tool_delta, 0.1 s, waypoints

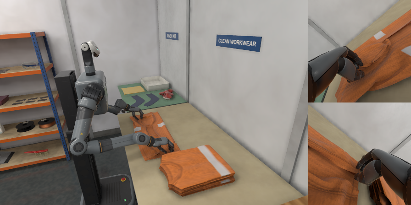R 41 760 1021, 38 92 9, 89 -39 22, 17, tips 17 31 123, 25 63 125, 6 65 124, -14 66 122. L -178 758 1496, 25 97 6, -93 25 -27, 15, tips 16 -32 123, 25 -64 125, 6 -64 125, -14 -66 122. Base. Camera 791, -2 38 92, 100 6 0

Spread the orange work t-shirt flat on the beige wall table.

R499495499509500500518t500490500i501509500m500506500r499505499 L500507500496500500519t501512500i501491500m500493499r499495499 B500500500
